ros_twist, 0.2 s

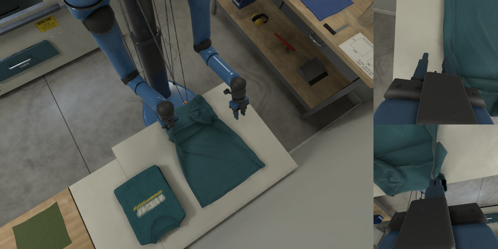R 411 -162 179, 1 -2 -100, -1 -100 2, 2. L 564 208 152, 43 -1 -90, -1 -100 0, 36. Base. Camera 742 -259 1243, -25 16 -95, 53 85 0

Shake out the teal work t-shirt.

right_twist: {linear: {x: -0.002, y: 0.016, z: -0.001}, angular: {x: -0.02, y: -0.04, z: 0.00}}
right_gripper: {position: 0.000}
left_twist: {linear: {x: 0.000, y: 0.000, z: 0.000}, angular: {x: 0.00, y: 0.00, z: 0.00}}
left_gripper: {position: 0.036}
cmd_vel: {linear: {x: 0.000, y: 0.000}, angular: {z: 0.00}}
